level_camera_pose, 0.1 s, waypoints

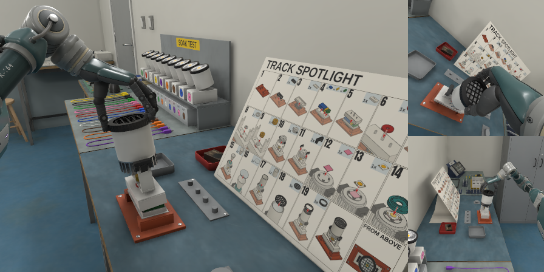R -169 199 670, 15 99 -3, 91 -13 40, 80, tips 15 2 125, 21 97 126, 5 98 125, -12 93 122, -28 93 108. Base. Camera 422, -1 34 94, 100 3 0
R458550417515599497591487540080t500500500i500500500m500500500r500500500l500500500 B500500500

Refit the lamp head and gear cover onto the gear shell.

R459549417516599497591487540065t503559485i498465499m501481499r501491500
